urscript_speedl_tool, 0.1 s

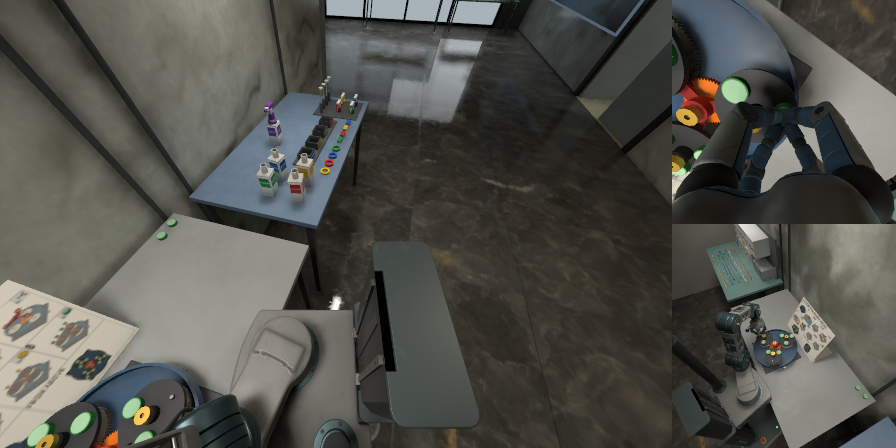R -436 607 -234, 0 100 0, -51 0 -86, 10, tips 0 -15 157, 15 0 158, 0 14 157, -15 0 157. Base. Head -90 52. Camera 745, 0 79 62, 100 0 0

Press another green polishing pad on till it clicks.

speedl(in_tool([0.000, 0.000, 0.000, 0.00, 0.00, 0.00]), a=5)
rq_move(251)
set_thumb([0.000, 0.031, -0.019])
set_index([-0.057, 0.000, -0.028])
set_middle([0.000, -0.059, -0.036])
set_ring([0.057, 0.000, -0.036])
set_base([0.000, 0.000, 0.00])
set_head([0.00, 0.00])
